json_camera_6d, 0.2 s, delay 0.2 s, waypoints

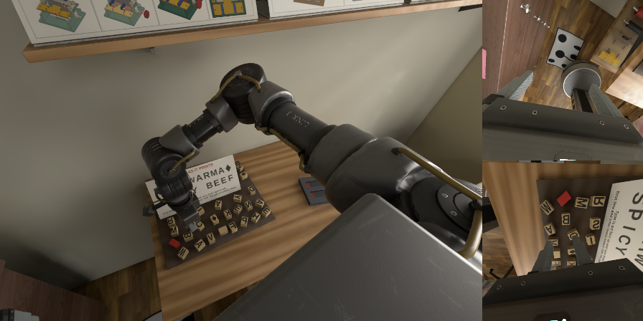R -165 197 656, 0 68 73, -60 -58 55, 38. L -483 361 402, 0 68 73, 82 -42 39, 110. Base. Head -35 47. Camera 745, 0 -68 -73
{"right": {"position": [-0.165, 0.197, 0.656], "rotation": [-0.800, 0.440, -0.408, -0.599, -0.582, 0.550], "gripper": 0.038}, "left": {"position": [-0.483, 0.361, 0.402], "rotation": [-0.573, -0.601, 0.557, 0.820, -0.420, 0.389], "gripper": 0.110}, "base": [0.000, 0.000, 0.000], "head": [-0.609, 0.823]}

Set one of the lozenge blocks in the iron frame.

{"right": {"position": [-0.107, 0.192, 0.739], "rotation": [-0.817, 0.420, -0.395, -0.577, -0.600, 0.554], "gripper": 0.038}, "left": {"position": [-0.481, 0.361, 0.403], "rotation": [-0.572, -0.602, 0.557, 0.820, -0.419, 0.390], "gripper": 0.110}, "base": [0.000, 0.000, 0.000], "head": [-0.604, 0.823]}
